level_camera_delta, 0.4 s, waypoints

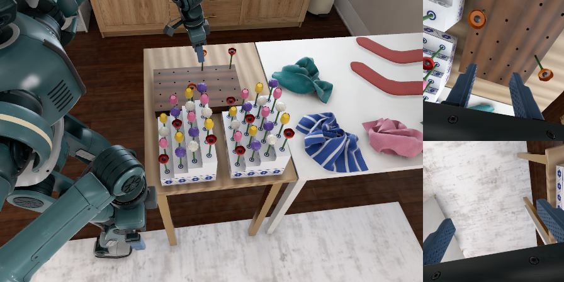R -130 627 223, 0 100 0, -12 0 99, 110. L -19 697 828, 14 99 3, -26 1 97, 45. Base. Camera 945, 3 83 56, 100 -3 0

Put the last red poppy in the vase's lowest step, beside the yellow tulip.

R500500500 L590528610500491501500 B500500500
